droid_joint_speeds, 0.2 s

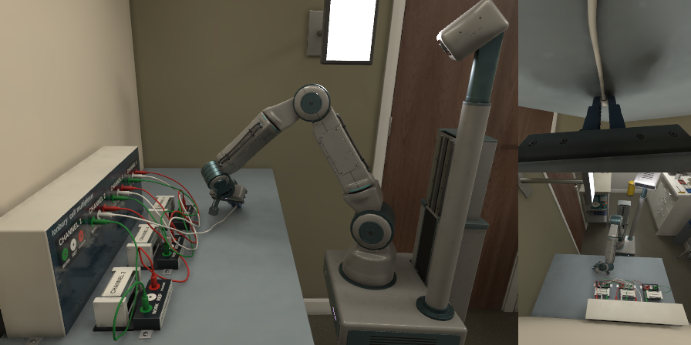R joints 20 25 13 111 -56 68 -48, 472 -227 16, -21 -68 -71, 96 -29 -1, 11. Torso joints 369. Base. Camera 344 945 530, 4 -95 -32, -100 -5 2

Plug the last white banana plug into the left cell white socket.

[0.00, 0.00, 0.00, 0.00, 0.00, 0.00, 0.00, 1.00, 0.000, 0.000, 0.000, 0.00]
